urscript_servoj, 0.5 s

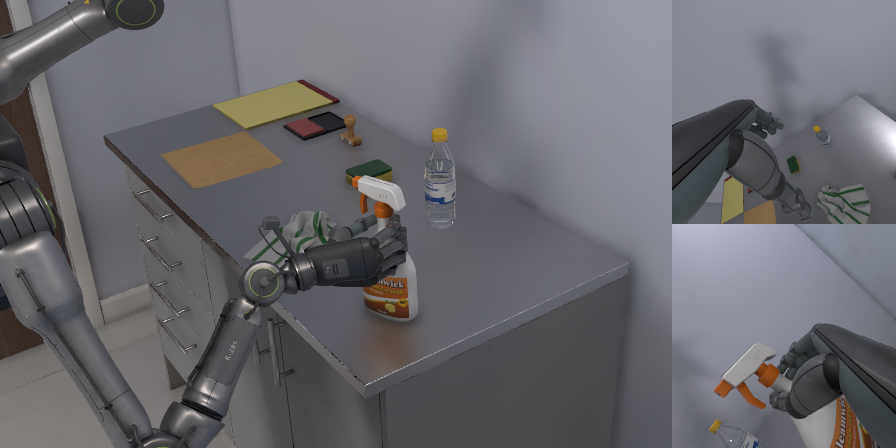R joints 7 30 127 -14 -46 123, 659 -388 195, 90 44 0, 44 -89 12, 27, tips 18 31 149, 25 75 150, 5 75 150, -15 80 144, -33 79 129. L joints 119 -2 37 11 -113 34, 698 -130 576, 0 0 -100, -100 0 0, 114, tips 18 13 147, 25 -124 148, 5 -124 149, -15 -125 145, -33 -123 122. Torso joints 745. Camera -94 -1542 991, 43 75 -50, 85 -53 -7
servoj([0.1159, 0.5172, 2.2201, -0.2406, -0.8027, 2.1555]) # right
rq_move(195) # right
set_thumb([0.018, 0.031, 0.149]) # right
set_index([0.025, 0.075, 0.150]) # right
set_middle([0.005, 0.075, 0.150]) # right
set_ring([-0.015, 0.080, 0.144]) # right
set_little([-0.033, 0.079, 0.129]) # right
servoj([2.0773, -0.0279, 0.6402, 0.1885, -1.9731, 0.5873]) # left
rq_move(0) # left
set_thumb([0.018, 0.013, 0.147]) # left
set_index([0.025, -0.124, 0.148]) # left
set_middle([0.005, -0.124, 0.149]) # left
set_ring([-0.015, -0.125, 0.145]) # left
set_little([-0.033, -0.123, 0.122]) # left
set_torso([0.745])

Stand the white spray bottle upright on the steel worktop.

servoj([0.1158, 0.5142, 2.2187, -0.2422, -0.8011, 2.1544]) # right
rq_move(157) # right
set_thumb([0.018, 0.023, 0.148]) # right
set_index([0.026, 0.088, 0.149]) # right
set_middle([0.005, 0.087, 0.149]) # right
set_ring([-0.015, 0.092, 0.144]) # right
set_little([-0.033, 0.089, 0.129]) # right
